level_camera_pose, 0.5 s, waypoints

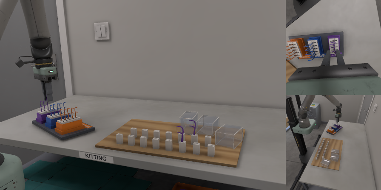R -380 254 1090, 1 100 -1, -66 2 75, 19. Base. Camera 359, -1 23 97, 100 5 0
R405563523501600499434502575019 B500500500

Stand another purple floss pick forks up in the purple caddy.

R405567522501600499434502575017
